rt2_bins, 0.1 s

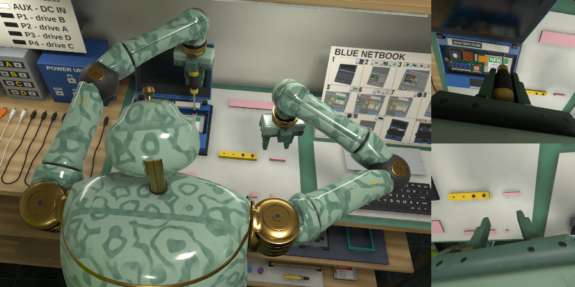R 419 -269 971, 6 2 -100, 17 -98 -1, 52. L 601 -13 1018, 0 1 -100, -10 -100 -1, 29. Base. Camera -246 -124 1842, 60 3 -80, 8 -100 3

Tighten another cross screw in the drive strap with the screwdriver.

0 128 128 128 128 128 128 135 129 128 128 127 129 167 254 128 128 128
